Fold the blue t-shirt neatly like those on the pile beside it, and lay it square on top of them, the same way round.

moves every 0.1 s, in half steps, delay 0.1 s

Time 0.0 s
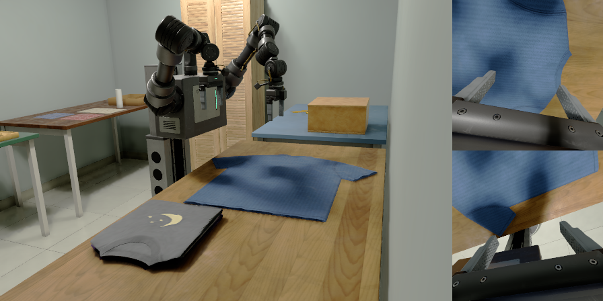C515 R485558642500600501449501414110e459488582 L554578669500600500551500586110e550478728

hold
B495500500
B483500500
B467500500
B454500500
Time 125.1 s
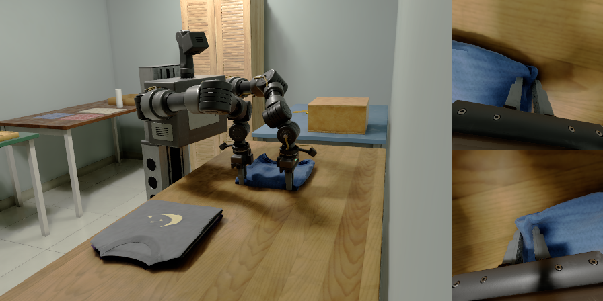C515 R513631608503600508539491592019e492538550 L557630590504600508461509408019e547538642

R504506505500500500492 L505508508499500502493
R503506507499500502493 L505506508499500502493
R504508505 L506506509500500500495
R502506504 L506508506500500500495
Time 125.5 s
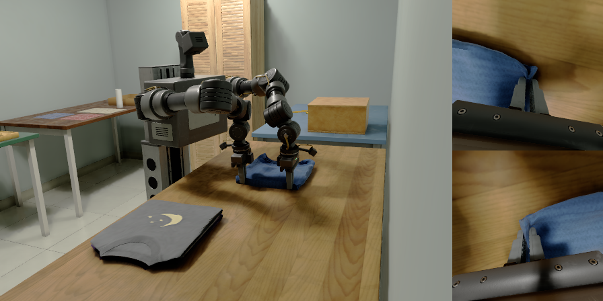C515 R514631609504600508539491592008e493537551 L558630591503600507461508408009e549538644

hold
R502506501 L502506501
hold
hold
hold
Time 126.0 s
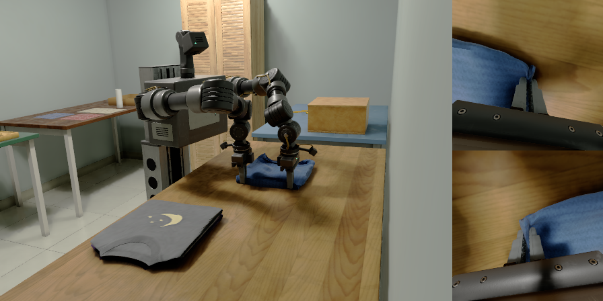C515 R514630610503600508539492592008e494537552 L558630591504600507461508408006e550537644

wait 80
R502502501 L503502502
R502496501 L503498502
R501488503497500501500 L503488502499500502500
R499476502 L501476503
R501464503496498502500 L502464504496500502500
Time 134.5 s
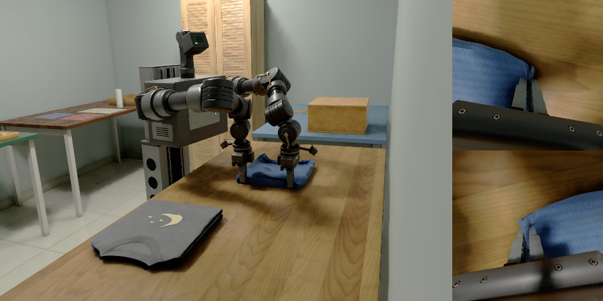C515 R514629610503600507539492592008e494536552 L558629591503600507461508408006e551536645

R501454503496500502500 L501454503494500501500
R501450503493500503500 L503448502494500501500
R501446503493500503500 L501446503496500502500
R501444503493500503500 L501444503495500504500
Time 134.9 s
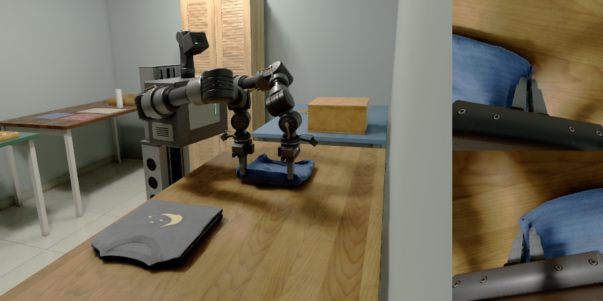C515 R514620610502600504538496592008e494528555 L558620592502600504461504408006e554530648

R500444504493500503500 L501444503493500503500
R501446506e492442523 L502446504493500503500
R501446506496500502500e488434526 L504444505494500501500
R501446506493500503500e486430529 L503446507496500502500
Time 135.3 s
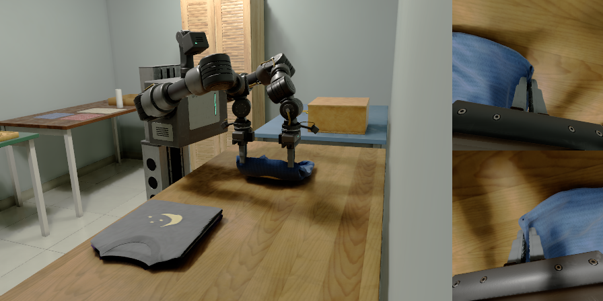C515 R515609611500600500538500592008e493516559 L559609593500600500461500408006e556522653

R501446506493500503500e485438531 L501446506495500504500
R501446506493500503500 L501446506493500503500
R501444506495500504500 L504444505493500503500
R503446507495500504500 L503446507494500501500
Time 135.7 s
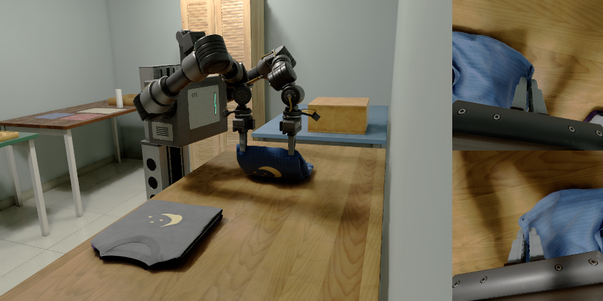C515 R515597612498600495538505592008e490503565 L559597594498600496461495408006e558514658

R501446506493500503500 L501446506494500501500
R500446504493500503500e477446533 L501446506494500501500
R500446507493500503500e469438537 L501446506493500503500
R500444507493500503500e470444536 L501444506493500503500
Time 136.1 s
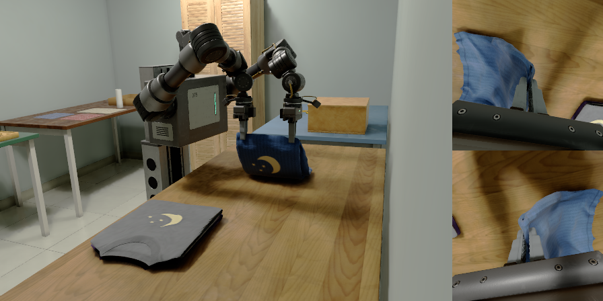C515 R515586613496600491538509592008e486494570 L560586595496600492461491408006e559508663

R498444506493500503500e476458530 L500444504493500503500
R498448503493500503500e478464527 L501448503493500503500
R500452504e478468527 L499452502
R501460503496500502500e476466530 L499460502496500502500
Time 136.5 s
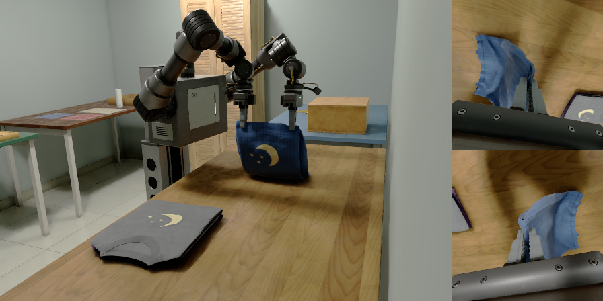C515 R515574614495599487538514591008e481484577 L560574596494599487461486409006e559502668

R499468502496500502500e475466532 L499468502
R499478502e482474524 L501478503497500501500
R501486503497500501500e490486512 L502486501
hold
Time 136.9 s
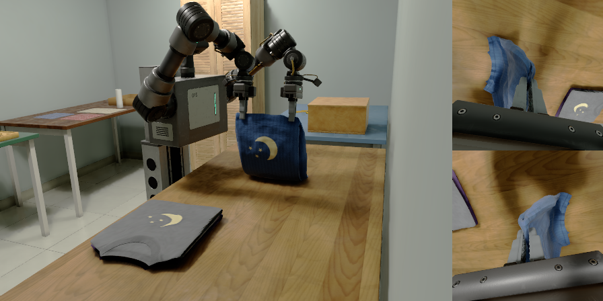C515 R515567615493599485538517591008e476478583 L560567596493599485461484409006e557498670

hold
hold
hold
hold
hold
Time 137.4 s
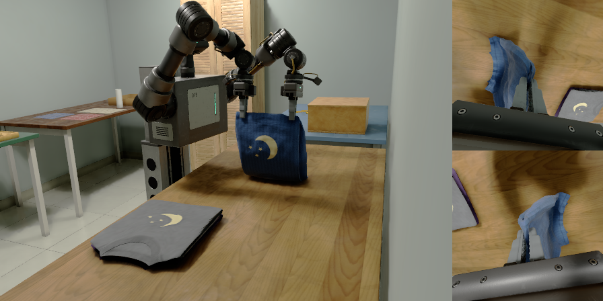C515 R515566615493598484538517591008e476477584 L560566596493599485461484409006e557498670

R498498499500500500500
R498494499 L500494500
R499484502e500484500 L499482502e501480506
R499470502e503470499 L499468502e504466505
R499456502e501456498 L500456500e502456504
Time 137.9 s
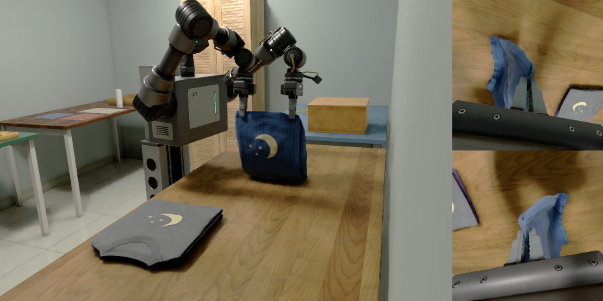C515 R515564615493599484538517591008e476476584 L560564596493599485461484409006e557496670

R499448502e497452501 L500450500e499452502
R500442500e493448503 L500442500e496448502
R500450500e496452502 L500448500e499452502
R500456500e500456500 L500456500e501456503
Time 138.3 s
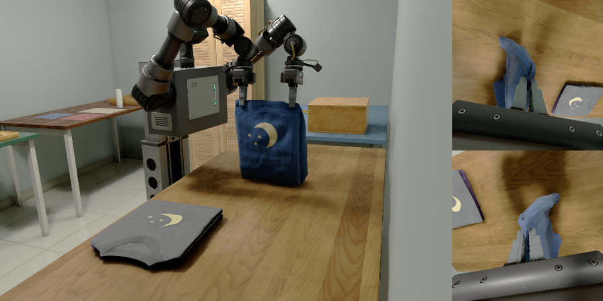C515 R515553615494599484538517591008e475466584 L560553596493599485462484409006e557486670

R500458500e501458498 L500460500e503458502
R500454500e498456499 L500454500e501456503
R499454502e497456501 L500454500e501456503
R499458502e500458500 L500456500e501458503
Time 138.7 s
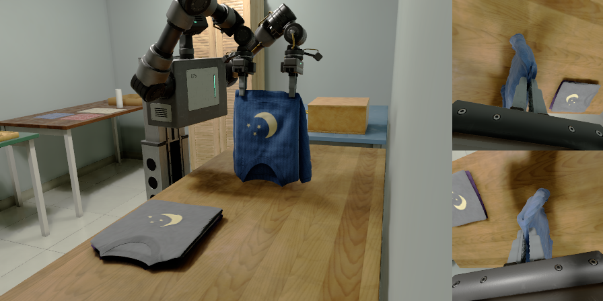C515 R516544615493599484538517591008e475457584 L560544596493599485461484409006e556477670

R499458502e500458500 L500458500e502458501
R500458500e500458500 L500458500e503458502
R500456500e500456500 L500458500e503456502
R500460500e501458498 L500458500e503458502
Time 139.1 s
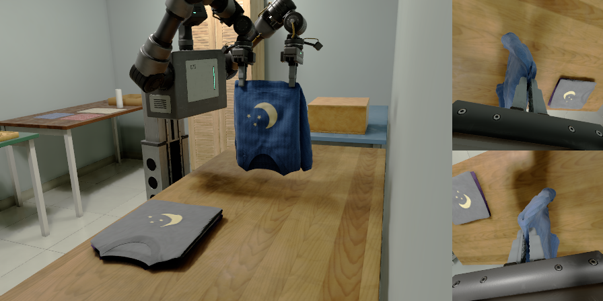C515 R516535615493599484538517591008e475448584 L560535596493599485461484409006e556468670

R499466502e504460498 L500464500e506460502
R497478501e507472497 L500478500e508472503
Re504488498
hold
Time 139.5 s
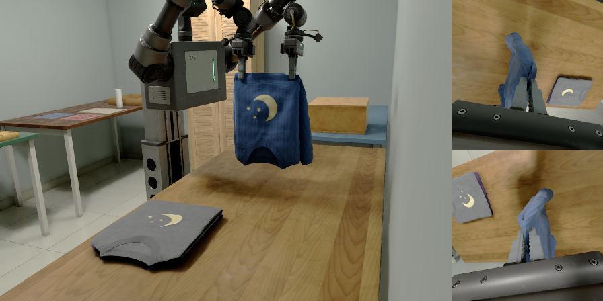C515 R515529615493599484538517591008e476440584 L560529597493599485461484409006e557460670

hold
hold
hold
hold
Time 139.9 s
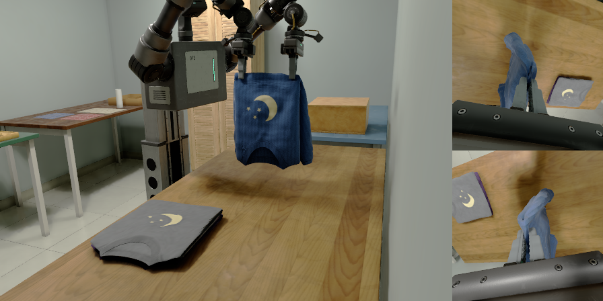C515 R515529615493599484538517591008e476440584 L560529596493599485461484409006e557460670

hold
hold
hold
hold
hold
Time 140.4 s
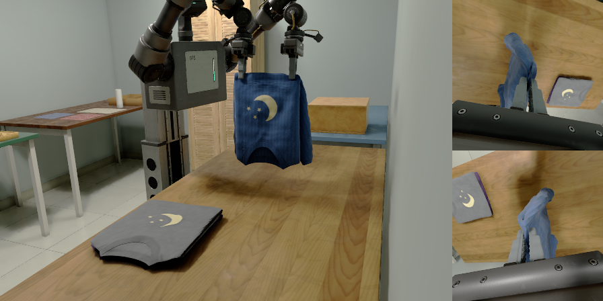C515 R515529615493599484538517591008e476440584 L560529596493599485461484409006e557460670

hold
hold
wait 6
B492500500
B478500500
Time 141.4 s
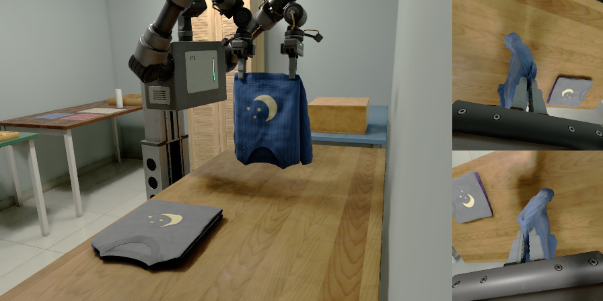C515 R515529615493599484538517591008e476440584 L560529596493599485461484409006e557460670

R495498504 L495496504498498499500 B462500500
B451500500
L484490511497500498500 B445500501
B444500501
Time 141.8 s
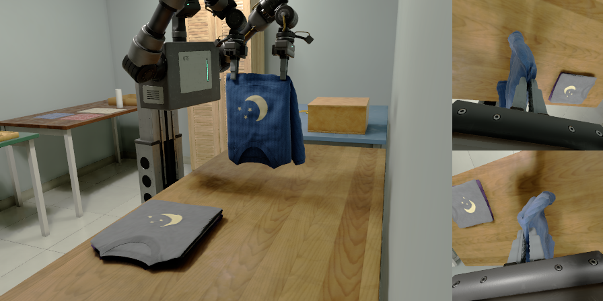C515 R505529622493599485538517591008e465440591 L550530603493599485462484409006e546460678

B451500501
B462500500
B479500500
B493500498
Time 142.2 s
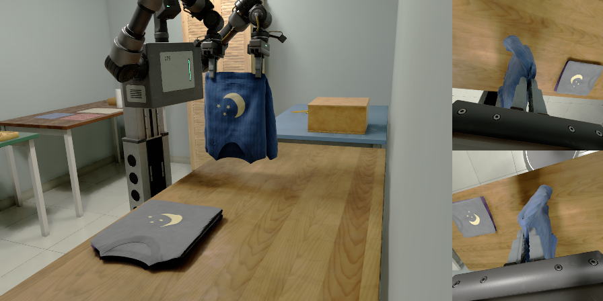C515 R486528636494598484538517591008e448440603 L530528617494599484462483409006e529460691

B500500493
B501500485
B500500477
L493496500 B500500469
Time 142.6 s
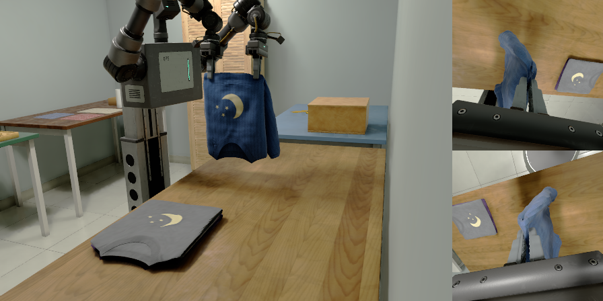C515 R485529634493598484539517590008e445440604 L529529615493599484460483410006e528460690

L491496499 B500500460
R497498498 B500500453
B500500447
L502500497 B500500441
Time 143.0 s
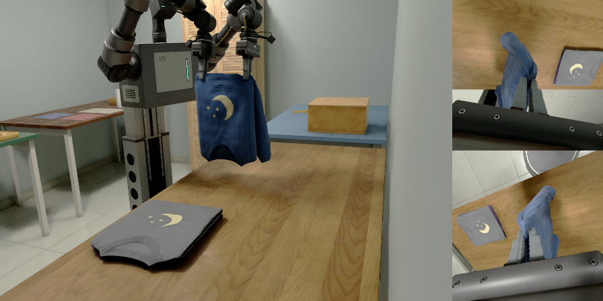C515 R476529628491598485549517585008e434440602 L518529604491599485451483415006e526460677

B500500434
B500500430
L494498501500502500500 B500500425
R497500501 B500500422
